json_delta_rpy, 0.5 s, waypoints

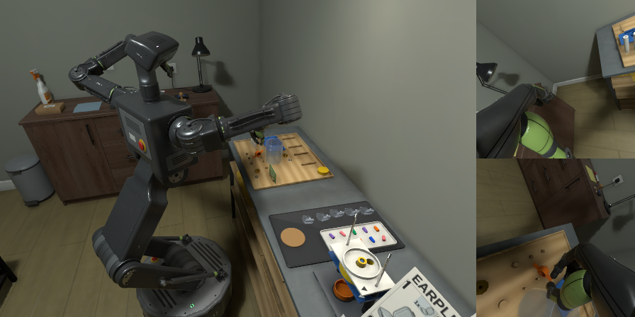R 504 -74 125, 26 -10 -96, 3 100 -9, 0, tips 17 36 121, 18 57 121, 6 43 71, -10 40 64, -21 39 57. L 314 484 384, 0 0 -100, -100 0 0, 96, tips 15 12 123, 21 -106 124, 4 -106 125, -13 -107 122, -28 -104 102. Base. Camera -376 -891 815, 56 62 -55, 73 -68 -3

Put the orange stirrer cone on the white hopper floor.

{"right": {"position": {"x": 7.1, "y": 9.0, "z": -6.9}, "rotation": {"roll": -3.8, "pitch": -3.7, "yaw": -20.6}, "grip": 0.45, "thumb": {"thumb_x": -2.0, "thumb_y": -29.7, "thumb_z": 4.1}, "index": {"index_x": -3.3, "index_y": 30.8, "index_z": 4.6}, "middle": {"middle_x": 0.0, "middle_y": 0.1, "middle_z": 2.9}, "ring": {"ring_x": 0.0, "ring_y": 0.0, "ring_z": 2.6}, "little": {"little_x": -0.4, "little_y": 0.0, "little_z": 2.4}}, "left": {"position": {"x": 0.0, "y": 0.0, "z": -0.1}}}
